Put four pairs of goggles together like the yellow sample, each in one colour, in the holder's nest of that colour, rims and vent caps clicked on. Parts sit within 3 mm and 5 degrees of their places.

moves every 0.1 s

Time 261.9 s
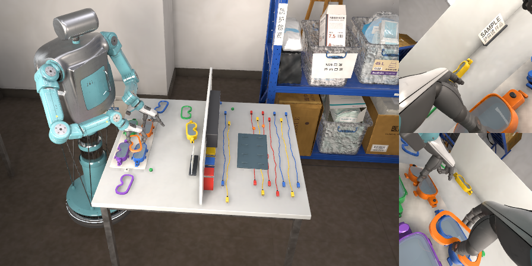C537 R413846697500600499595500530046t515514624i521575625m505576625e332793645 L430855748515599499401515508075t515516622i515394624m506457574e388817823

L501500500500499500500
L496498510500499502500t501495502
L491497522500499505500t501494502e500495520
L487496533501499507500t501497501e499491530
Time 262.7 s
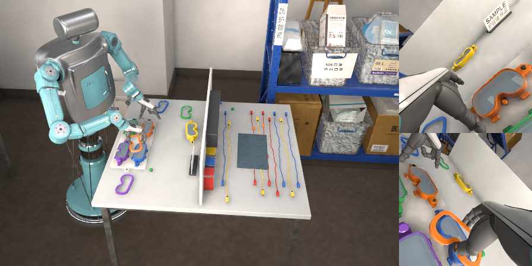C537 R413846697500600499595500530046t515514624i521575625m505576625e332793645 L423853766501600500400501505072t515512623i515394624m506457574e386813839

L498499505500500501500
hold
hold
hold
L501500488500500498500
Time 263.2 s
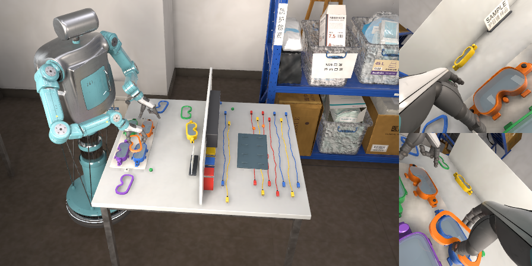C537 R413846697500600499595500530046t515514624i521575625m505576625e332793645 L423853766500600500400500505072t515512623i515394624m506457574e386812840

L501499475500500495500
L501498462500500493500
L501498457499500492500e502514458
L501500462499500492500e502510464
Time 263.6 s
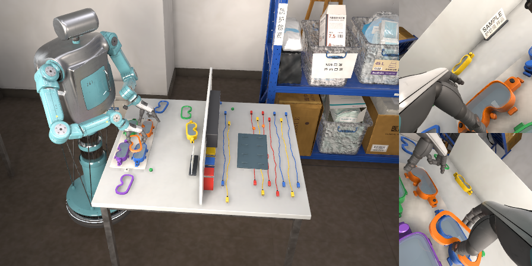C537 R413846697500600499595500530046t515514624i521575625m505576625e332793645 L423852753509600500401509505072t515512623i515394624m506457574e386817827

L501504472500500494500e500506474
R500499500 L500508485e498502487
L500510495499500499500
Ri500494500 L502507499
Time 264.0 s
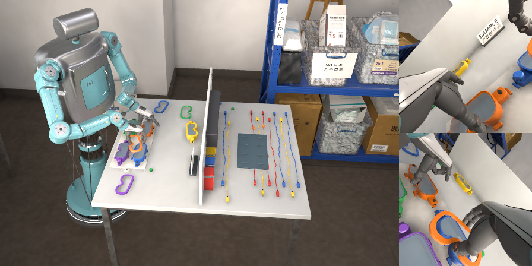C537 R413846697500600499595500530046t515514624i521575625m505576625e332793645 L424855745514599500401514505072t515512623i515394624m506457574e386819820

L504503499
L505500498
L505500497
L505500497
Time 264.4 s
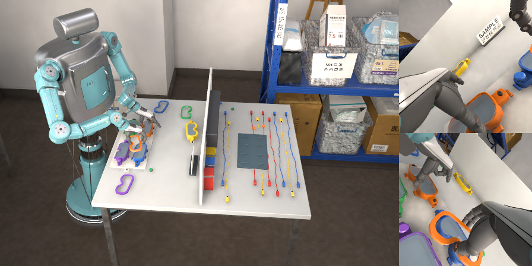C537 R413846697500600499595500530046t515514624i521576626m505576625e332793645 L425856744514599499401514505073t515513623i515394624m506457574e386819819

L505499497
L504499498
L502500501500500500500t502496502
L499499513500500502500
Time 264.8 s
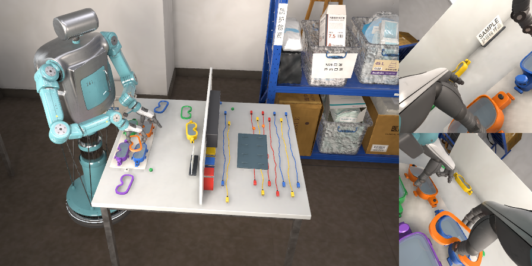C537 R413846697500600499595500530046t515514624i521576626m505576625e332793645 L427855744514599499401514505075t514516622i515394624m506457574e387819818

L496497527500499505500t503494502
L494496539501499507500t501497501
L492495543501500508500t500501500e500488540
L493496539501500507500e501487538
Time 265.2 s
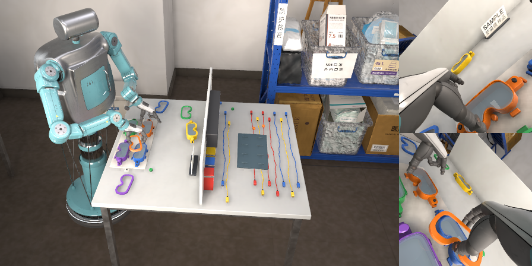C537 R413846697500600499595500530046t515514624i521576626m505576625e332793645 L424854758505600500400505505070t516511623i515394624m506457574e386816832

L495497531500499506500e501488530
L497498517
L498499506
hold
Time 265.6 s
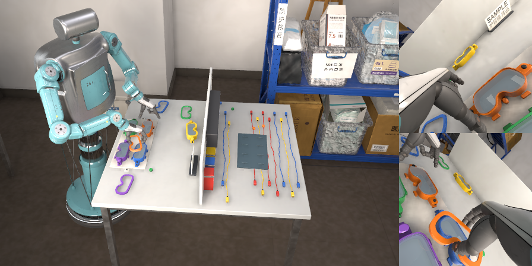C537 R413846697500600499595500530046t515514624i521576626m505576625e332793645 L422853766500600499400500504072t516512623i515394624m506457574e386812840

L500500500501500500500
hold
hold
hold
